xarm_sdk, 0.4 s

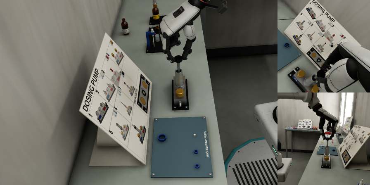R 487 -138 187, 1 -1 -100, 100 8 1, 12, tips 22 43 176, 22 88 178, 9 64 89, -15 61 80, -31 59 72. Camera 636 726 793, 1 -76 -65, -99 10 -14
arm.set_servo_cartesian([487.5, -138.0, 186.7, 179.5, 0.6, 94.6])
arm.set_gripper_position(73)
arm.move_thumb(22.2, 42.8, 176.2)
arm.move_index(22.4, 87.5, 178.1)
arm.move_middle(9.5, 64.0, 88.8)
arm.move_ring(-14.7, 60.5, 79.7)
arm.move_little(-31.2, 59.5, 72.5)

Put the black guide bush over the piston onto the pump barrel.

arm.set_servo_cartesian([487.1, -137.9, 180.2, 179.5, 0.5, 94.6])
arm.set_gripper_position(0)
arm.move_thumb(23.6, 57.6, 172.2)
arm.move_index(24.1, 74.1, 174.1)
arm.move_middle(9.4, 64.0, 88.7)
arm.move_ring(-14.9, 61.0, 79.4)
arm.move_little(-30.4, 59.0, 72.9)
